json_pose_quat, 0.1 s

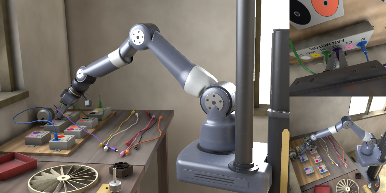R 784 7 67, 60 16 -78, -29 96 -3, 10. Base. Camera -314 1203 458, 48 -86 -20, -88 -48 -4
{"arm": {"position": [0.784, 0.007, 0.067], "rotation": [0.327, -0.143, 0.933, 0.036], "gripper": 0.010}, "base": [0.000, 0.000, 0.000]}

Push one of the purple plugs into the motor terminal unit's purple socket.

{"arm": {"position": [0.783, 0.007, 0.050], "rotation": [0.311, -0.142, 0.939, 0.039], "gripper": 0.000}}
